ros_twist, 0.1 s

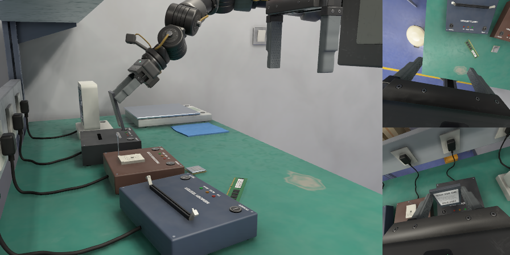R 790 -259 168, 76 1 -65, -1 -100 -2, 69. L 600 228 269, 0 0 -100, 0 -100 0, 110. Camera 945 666 294, -36 -91 -23, -93 37 -1

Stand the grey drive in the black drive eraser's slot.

right_twist: {linear: {x: 0.088, y: -0.066, z: -0.009}, angular: {x: -0.08, y: -0.46, z: -0.13}}
right_gripper: {position: 0.060}
left_twist: {linear: {x: 0.000, y: 0.000, z: 0.000}, angular: {x: 0.00, y: 0.00, z: 0.00}}
left_gripper: {position: 0.110}
